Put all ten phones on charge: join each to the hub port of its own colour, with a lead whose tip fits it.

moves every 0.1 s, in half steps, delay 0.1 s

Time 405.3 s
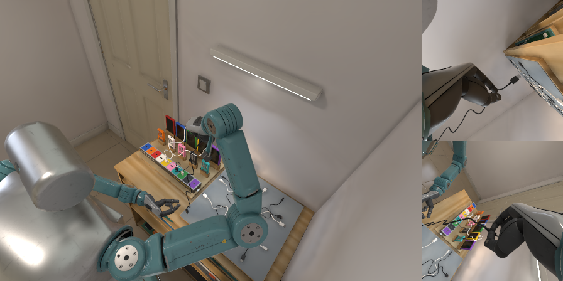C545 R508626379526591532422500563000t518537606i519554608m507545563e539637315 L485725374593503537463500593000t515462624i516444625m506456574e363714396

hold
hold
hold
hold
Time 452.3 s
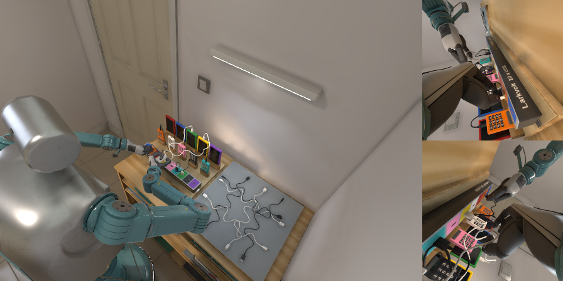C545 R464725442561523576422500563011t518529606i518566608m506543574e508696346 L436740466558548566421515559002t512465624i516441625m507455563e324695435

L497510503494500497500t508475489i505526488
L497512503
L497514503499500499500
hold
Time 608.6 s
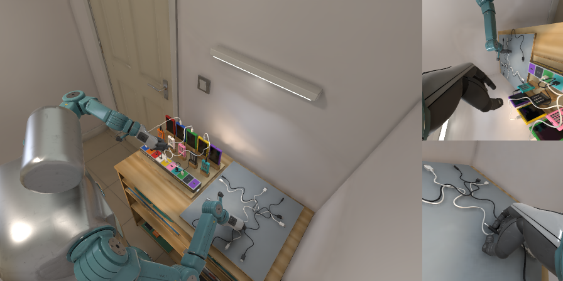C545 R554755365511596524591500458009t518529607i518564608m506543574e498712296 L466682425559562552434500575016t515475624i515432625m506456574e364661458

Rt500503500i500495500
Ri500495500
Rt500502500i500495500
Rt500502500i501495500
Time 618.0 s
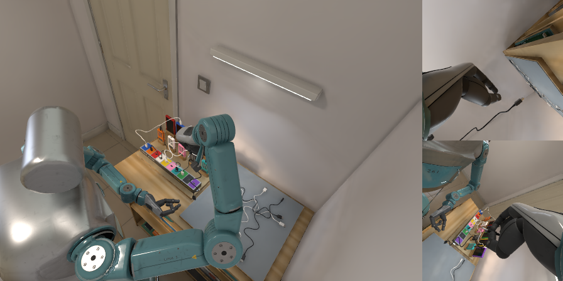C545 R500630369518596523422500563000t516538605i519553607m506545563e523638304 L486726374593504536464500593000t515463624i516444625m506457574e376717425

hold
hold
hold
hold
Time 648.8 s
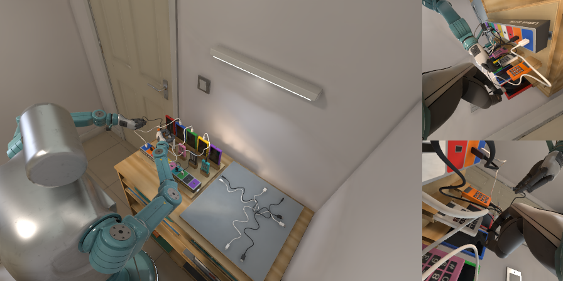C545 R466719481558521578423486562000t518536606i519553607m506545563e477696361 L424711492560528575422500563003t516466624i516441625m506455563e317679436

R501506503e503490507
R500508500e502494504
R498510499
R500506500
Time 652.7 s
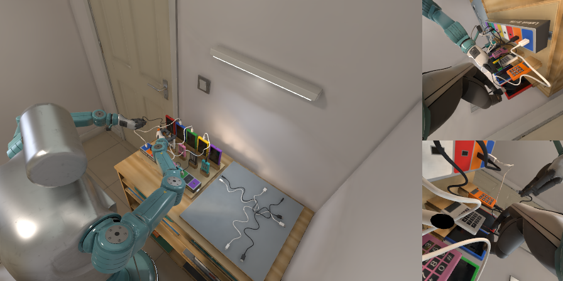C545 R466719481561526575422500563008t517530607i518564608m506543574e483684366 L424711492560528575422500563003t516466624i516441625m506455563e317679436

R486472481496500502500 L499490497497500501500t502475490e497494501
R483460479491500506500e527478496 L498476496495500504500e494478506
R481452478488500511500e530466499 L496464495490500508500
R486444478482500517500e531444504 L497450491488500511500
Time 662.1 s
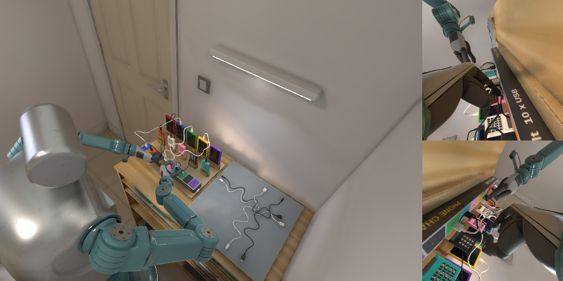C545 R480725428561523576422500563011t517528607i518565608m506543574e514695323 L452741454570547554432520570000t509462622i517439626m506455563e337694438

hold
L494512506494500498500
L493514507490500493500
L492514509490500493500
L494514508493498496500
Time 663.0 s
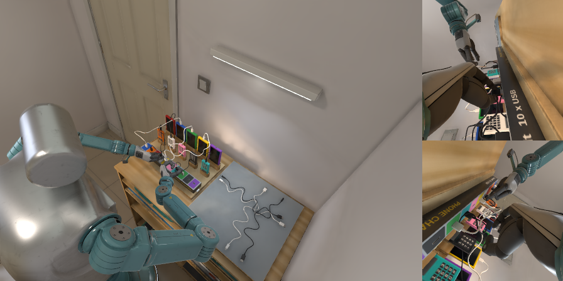C545 R480725428561523576422500563011t517528607i518565608m506543574e514695323 L452741454573546551433529569000t509461622i516438626m506455563e337695438

L496512507504500505500
L497514508504500508500t510474489i506535483
L495514504t509473488i506536482
L493514503503498507500
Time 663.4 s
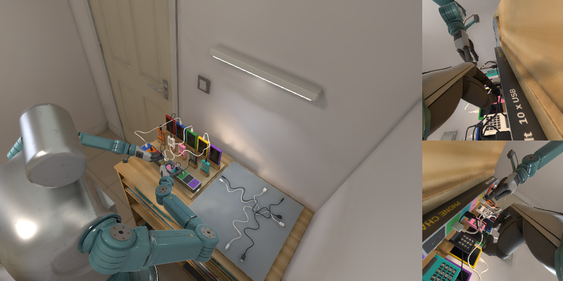C545 R480725428561523576422500563011t517528607i518565608m506543574e514695323 L452741455572546552433527569000t509461622i516438626m506455563e337694438

hold
L496514507
hold
hold
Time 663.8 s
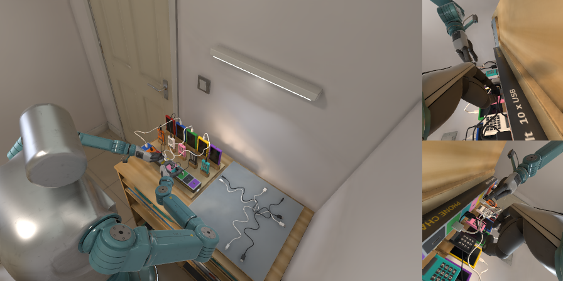C545 R480725428561523576422500563011t517528607i518565608m506543574e514695323 L452741454572546552433526569000t509461622i516438626m506455563e337694438

hold
L494516506497500501500
L494516506495500497500t510471486i507538480
L492516504494498498500
L491516503i507539480
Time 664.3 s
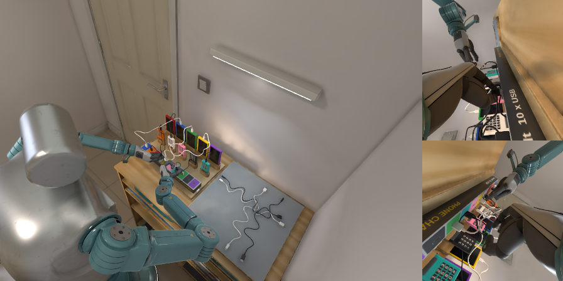C545 R480725428561523576422500563011t517528607i518565608m506543574e514695323 L452741454573545551434528569000t508461622i516438626m506455563e337695438

L492516504
L496516507
hold
hold
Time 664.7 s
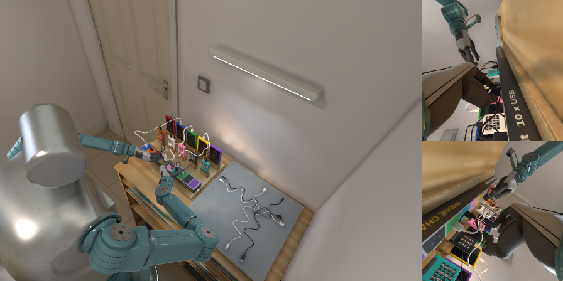C545 R480725428561523576422500563011t517528607i518565608m506543574e514695323 L451741454573545551434530568000t508460622i516438627m506455563e337695437

hold
L498510503
L500504500t510479491i505531485m500500502
L500504500t508496499i501513495m500501505
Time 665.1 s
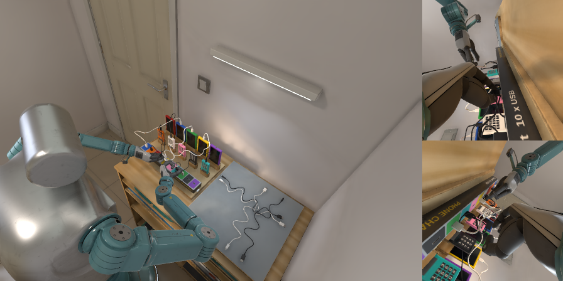C545 R480725428561523576422500563011t517528607i518565608m506543574e514695323 L452741454573546551433530568000t508461622i516438627m506455563e337695437

L499504502t507509502i499498498m500501509
L500498500509496508500t507511502i499495499m500501505
L502490497516492516500t507510502
L503484495518490520500t504508501i500496500m500500502
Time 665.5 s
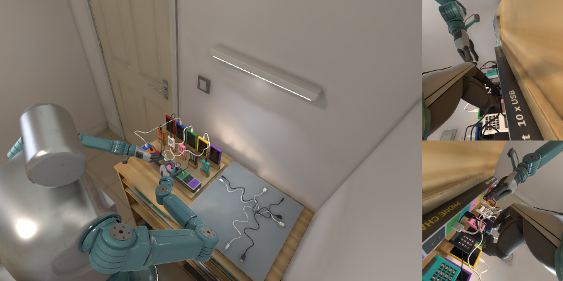C545 R480725429561523576422500563011t517528607i518565608m506543574e514695323 L452741454569547555431524568009t514470624i515435625m507456571e336696437

L505482496518490520500t501502500i500499500
L505484496519490518500t499499500m500500502
L505484496518490517500i500501500m500500502
L502490497511492512500
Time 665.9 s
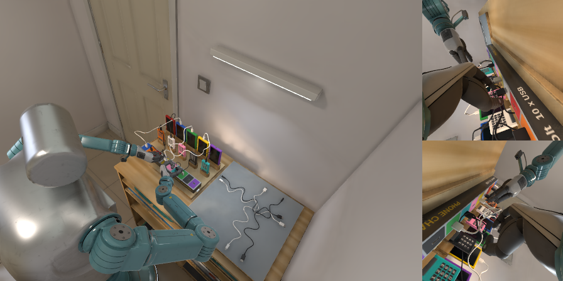C545 R480725429561523576422500563011t517528607i518565608m506543574e514695323 L452738454560548564424507565014t516474624i515433625m507457572e336698435

Lt499495499i500504499
Lt500499500i500501500
hold
Lt500502500
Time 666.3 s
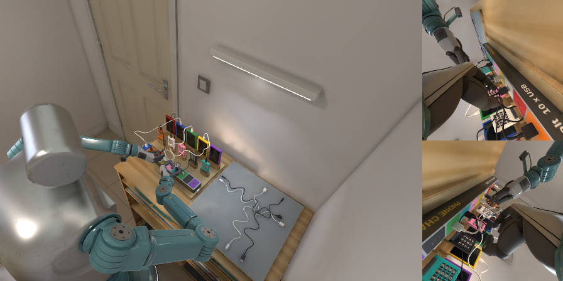C545 R480725429561523576422500563011t517528607i518565608m506543574e514695323 L452736454555547569422499562009t515470624i515436625m507457574e337699435

hold
hold
L499500502497500493500t500499500i500501500
L498500503495502489500t500495500i500504500
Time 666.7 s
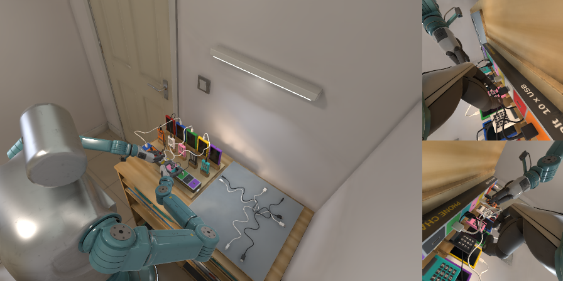C545 R480725429561523576422500563011t517528607i518565608m506543574e514695323 L452736454556547568422501563012t515472624i515435625m507457574e337700434

L499502502494502494500
L500502500497500498500t500496500i500504500
L496504502t499496500i500504500
L493508503498500496500i500504500
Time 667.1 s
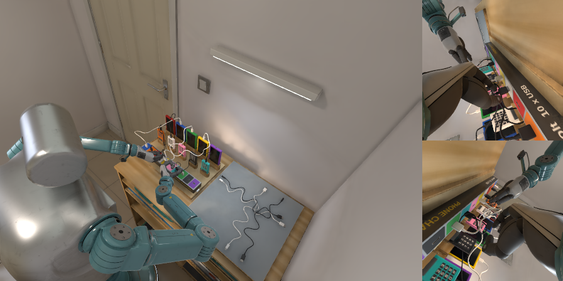C545 R480725429561523576422500563011t517528607i518565608m506543574e514695323 L452737454558547567422506563004t515467624i516440625m507457574e336700434

L495510504496500492500t500496500i501504500
L495512504494500491500t501494498i501508498
L496512502493500496500t501492498i502510497m500500499
Lt501492497i502511496m500500498
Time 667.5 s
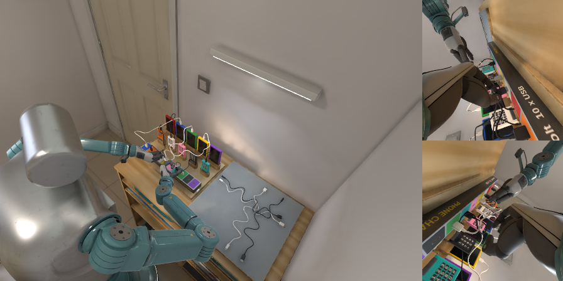C545 R480725428561523576422500563011t517528607i518565608m506543574e514695323 L451737454561545565423512563000t515464624i515440626m507457574e335701432

Lt502491497i502512496m500500497
Lt502491497i502512496m500500497
Li502512496
L496512502499498502500t502491498i502512496m500500498
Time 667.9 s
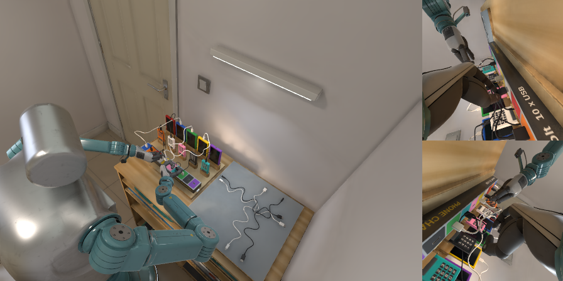C545 R480725428561523576422500563011t517528607i518565608m506543574e514695323 L452737454561546565423513563000t514461623i516442625m507456571e335701432

L496514502497498501500t502490497i502513495
L495518504497500498500t503490497i503514495
L495520504495500497500t503489496i503515495m500500499
L493522503494498498500t503489496i503516494
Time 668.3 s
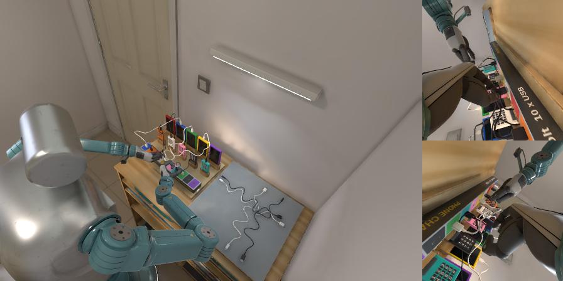C545 R480725428561523576422500563011t517528607i518565608m506543574e514695323 L451738454562545564424516563000t514459623i516443625m507456569e334701432

Lt503488495i503517493m500500499
Lt503487495i503518493m500500498
Lt503486495i503519492
Lt503486494i503520491m500500498
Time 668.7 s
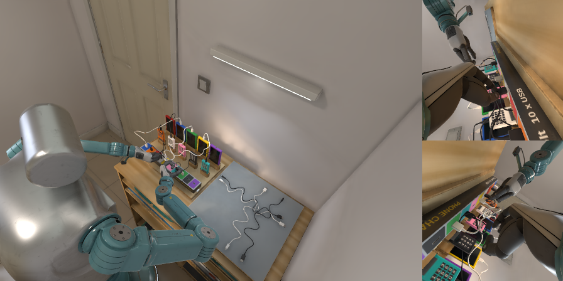C545 R480725428561523576422500563011t517528607i518565608m506543574e514695323 L451738454563545564424519562000t514458622i517443625m507456568e334702431

L497518505t503485494i503522491m500499498
L497518508499500502500t504484493i504523490m500499498
L497520508497500501500i504522490m500499498
L496524507t504487494i503521491m500500498
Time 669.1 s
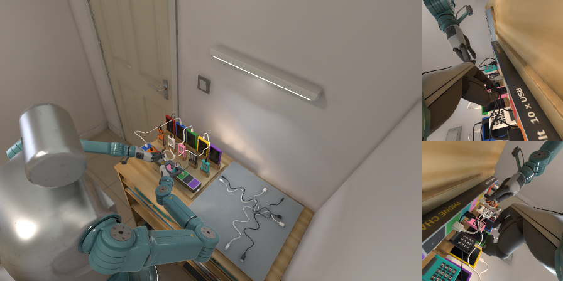C545 R480725428561523576422500563011t517528607i518565608m506543574e514695323 L451738454564544563425520563000t514457622i517443626m507455565e334702431

L494526506t503489495i502519492m500500498
Lt504490496i503519493
L493522507i503518493
hold
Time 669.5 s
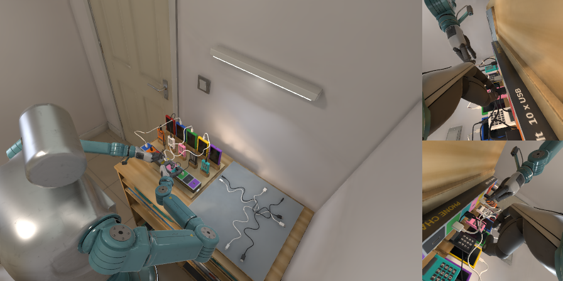C545 R480725428561523576422500563011t517528607i518565608m506543574e514695323 L452739454564544563425521563000t513456622i516442626m507455563e334702431

Lt504491497
R502500501t499497500i499503500 Lt504492498i503517494
R507498497497500501500 L494518506t503501500i501508497m500501503
R513496487494502506500 L495512504t503513502i500496499m500501504
R521494476492502509500t500499500 L496502502t503519502i500490499m499501506
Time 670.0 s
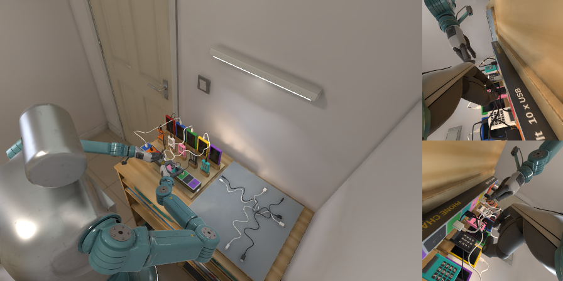C545 R481724428561524576422500563015t517526606i517568608m506543574e514695322 L451739454564544563425520563000t512457622i516441626m507456565e334702431

R530490467488504511500e528464473 L495490497t503520503i500490500
R537488460484504513500e531452468 L493476486t501511501i500493500
R540488455482504517500e531450461 L487460479t500503500i500497500m500500502
R540488452482506517500e529452457 L484446477i499500500m500500502
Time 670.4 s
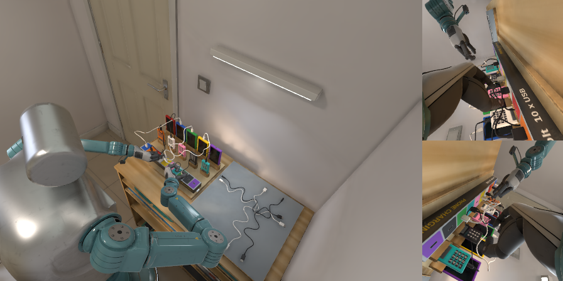C545 R487723420560537571424499565015t517526606i517568608m506543574e520688317 L450735453563546563424519562018t515476625i515430625m506456570e333701431

R541488453482506517500e526450455 L488432475501502503500i500501500m500500502
R541486453482504517500e524448451 L498418474499504504500m500500502
R541486453482504517500e520446453 L512410467499506509500m500500502
R541488453482506517500e517446454 L528410459499508512500i500501500m500500502
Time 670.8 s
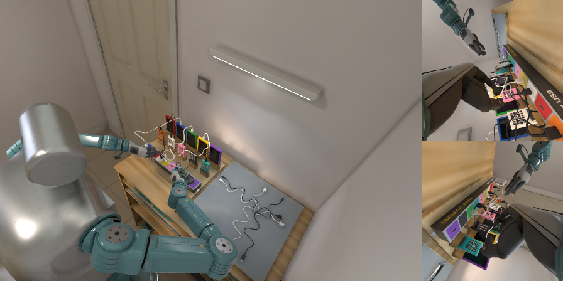C545 R496721409557553563426499568015t517526606i517568608m506543574e526677307 L448720447563547562425517563018t515476624i515430625m506457572e329695434

R543488454482506517500 L539410454500510514500m500500502
R543488454482506517500 L542412449502512516500
R541488453483504518500 L544412445500514517500
R541488453482504517500 L544414445500514517500
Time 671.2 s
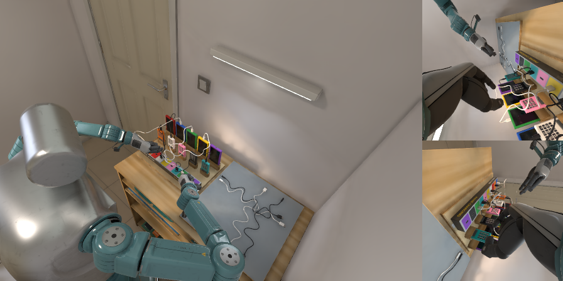C545 R505718399552567553429499571015t517526606i517568608m506543574e528666297 L456701437562554557428509569017t515476624i516431625m506457574e339687443

R542488459483508518500 L541418450502512516500
R540490469488512518500 L535432459501510513500
R537492481492516519500 L526450469499506509500
R535494495495524518500 L515470481498504506500
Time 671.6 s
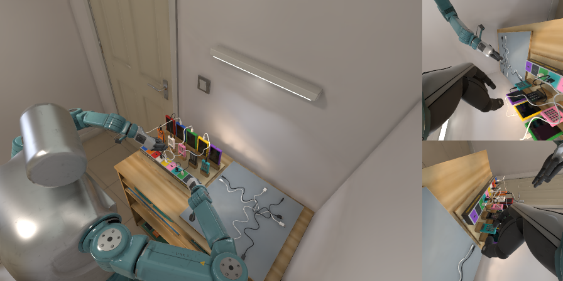C545 R513716390546578543434497575015t517526606i517568608m506543574e528657288 L464685427560560553434501575017t515476624i516431625m506457574e358679450

R533496505500530517500 L507484493
R533498512503532517500 L504494498
R532496514505534518500
R530496516505534518500
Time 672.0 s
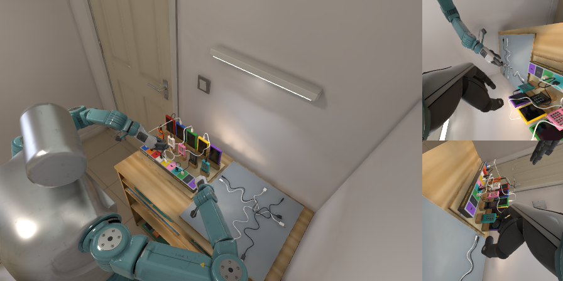C545 R520716391543584533453489587015t517526606i517568608m506543574e528657287 L466682425560561552434500575017t515476624i516431625m506457574e364676451

R530496516506534516500
R533496515506534516500e502504511
R533496515506534516500
R533494515506534516500
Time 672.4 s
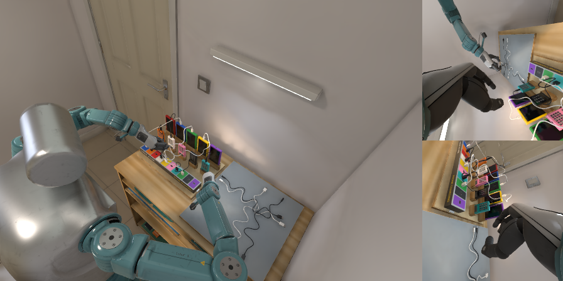C545 R527715394539588526478481596015t517526606i517568608m506543574e528659289 L466682425560561552434500575017t515476624i516431625m506457574e364676451

R533496515505534518500
R533496515507534519500
R530496516508534517500
R532496514506534516500
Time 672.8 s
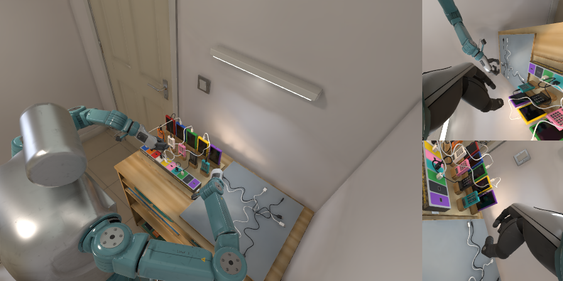C545 R534714397533592521505476597015t517526606i517568608m506543574e528661293 L466682425560561552434500575017t515476624i516431625m506457574e364676451

R533496515505534518500
R533496515505534518500
R533498515506534516500
R532498514506534516500
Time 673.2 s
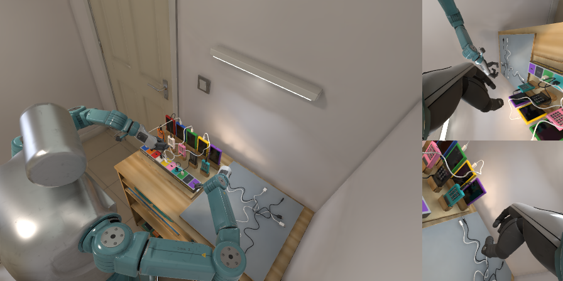C545 R540713400525595517533475591015t517526606i517568608m506543574e529663297 L466682425560561552434500575017t515476624i516431625m506457574e364676451

R534496514506534516500e501498527
R534496514505534518500
R533494515505534518500
R532496514505534518500
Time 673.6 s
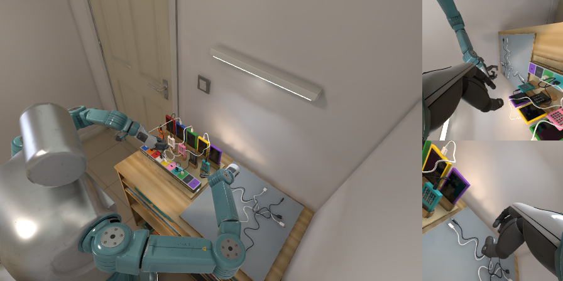C545 R547713403517597516558477578015t517526606i517568608m506543574e529663303 L466682425560561552434500575017t515476624i516431625m506457574e364676451

R533496512506534516500
R533498512504534515500
R534498514504534515500
R533498515506534516500
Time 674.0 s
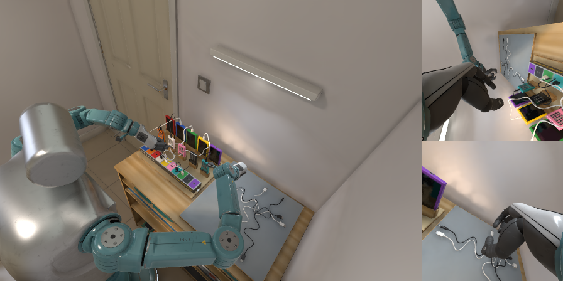C545 R554712406508598516578484560015t517526606i517568608m506543574e528664309 L466682425560561552434500575017t515476624i516431625m506457574e364676451

R534496514506534516500
R533496512505534518500
R533496512506532516500e495492535
R528498512504528515500
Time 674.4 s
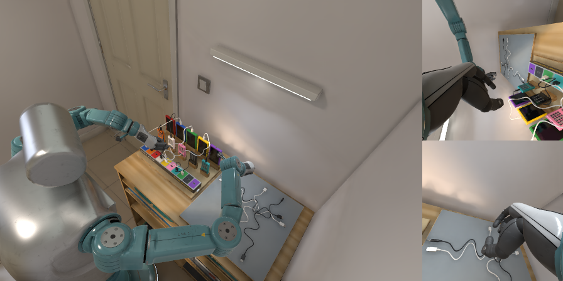C545 R561711409500598519592493538015t517526606i517568608m506543574e527664317 L466682425560561552434500575017t515476624i516431625m506457574e364676451

R523498508504524512500
R515498506503516507500
R509498504502510504500
hold
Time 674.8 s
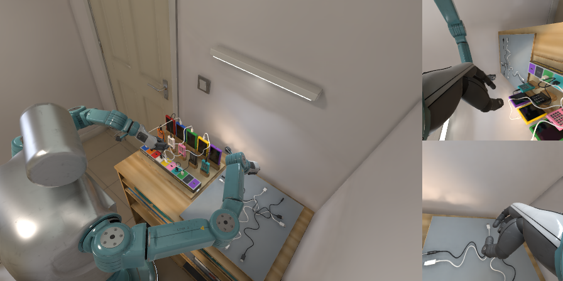C545 R565711411495597522597499524015t517526606i517568608m506543574e526663322 L466682425560561552434500575017t515476624i516431625m506457574e364676451

hold
hold
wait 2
R501502498
hold
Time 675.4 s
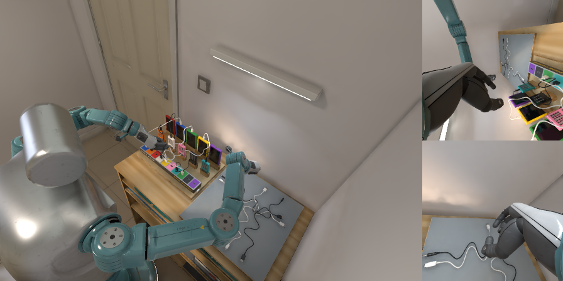C545 R565711411495597522597500523015t517526606i517568608m506543574e526663323 L466682425560561552434500575017t515476624i516431625m506457574e364676451

R501500498
hold
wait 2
R499500497
R502500494500502500500 B500499502
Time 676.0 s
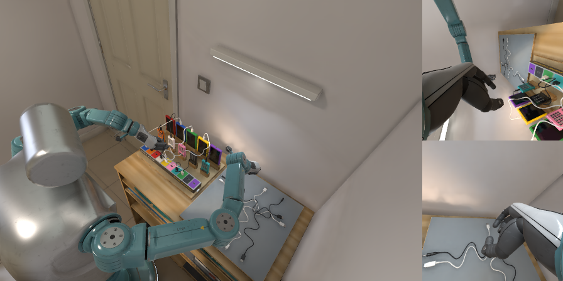C545 R565711411495597522597500523015t517526606i517568608m506543574e526663323 L466682425560561552434500575017t515476624i516431625m506457574e364676451

R502500489 B501498505
R503500485500502500500 B501497507
R504502481500504500500 B501497509
R504500476500506500500 B501496511
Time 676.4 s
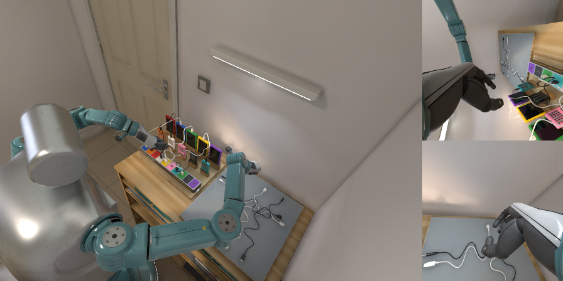C545 R566711411495597522597500523015t517526606i517568608m506543574e528663322 L465682426559561553433500574017t515476624i516431625m506457574e363676450

R504500473500506500500 B502495513
R507500470500506500500 L500500500 B502494514
R508500466500506500500 B502494516
R506500462500508500500 B502494517
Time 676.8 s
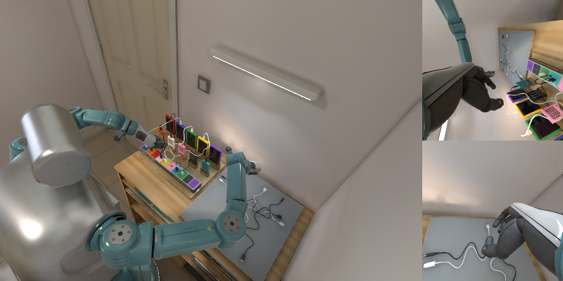C545 R566711411495597522597500522015t517526606i517568608m506543574e531663322 L463682428557561555430500572017t515476624i516431625m506457574e360676448

R505500461500508500500 B502493519
R507500459500508500500 B502492520
R508500455499508502500 B503492521
R507500451499508502500 B503492522
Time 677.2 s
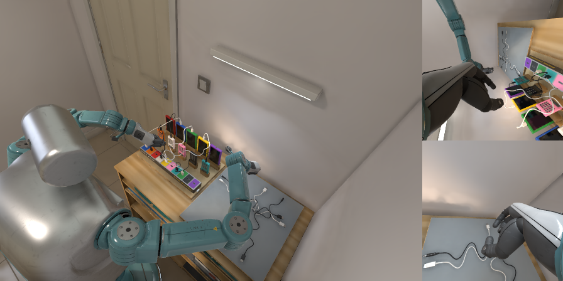C545 R565711411496597523597499522015t517526606i517568608m506543574e536663321 L460682430553561558426500567017t515476624i516431625m506457574e357676444

R507500453500510500500 B503492523
R507500450500510500500 B503491523
R508500450500510500500 B503491523
R509502450500510500500 B503491523
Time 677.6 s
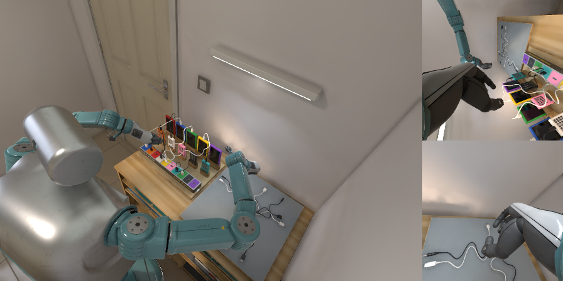C545 R565711411495597523597500522015t517526606i517568608m506543574e542663321 L457682433549561562421500562017t515476624i516431625m506457574e352676440

R507500451499510501500 B503491523
R507500452499508501500e504490460 B503491523
R508500452500508500500e504484463 B503492523
R507500454500510500500e504490462 B503492522
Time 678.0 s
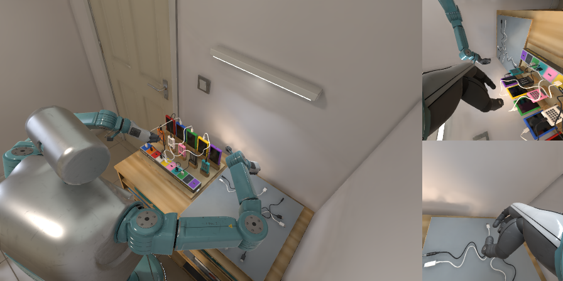C545 R565711411495597522597500523015t517526606i517568608m506543574e547662321 L453682436544561565417500556017t515476624i516431625m506457574e348676435

R506500455500510500500 B503492521
R507500458500508500500 B502492520
R509500460500506500500 B502493519
R506500462500506500500 B502493518
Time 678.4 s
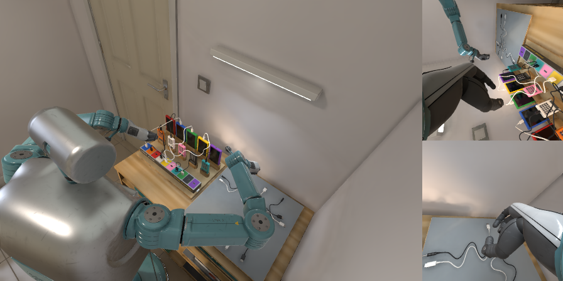C545 R565711411495597523597500523015t517526606i517568608m506543574e553660321 L449682438540561568413500550017t515476624i516431625m506457574e344676430

R505500466498508501500 B502494516
R506500471498506501500 B502495515
R506500474500506500500 B502495513
R503500476 B502495511
